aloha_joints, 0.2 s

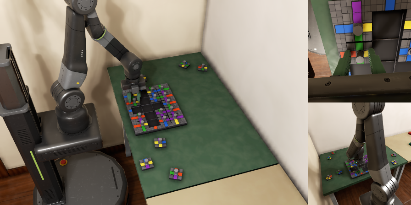R joints -18 24 121 0 35 -73, 363 32 33, 0 0 -100, 100 3 0, 34. Torso joints 389. Base. Camera 143 -1078 1079, 20 70 -69, 96 -28 0
[-0.322, 0.427, 2.106, -0.001, 0.610, -1.273, 0.31, 0.389, 0.000, 0.000, 0.000]

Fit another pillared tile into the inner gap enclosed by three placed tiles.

[-0.321, 0.387, 2.097, 0.000, 0.659, -1.275, 0.31, 0.389, 0.000, 0.000, 0.000]
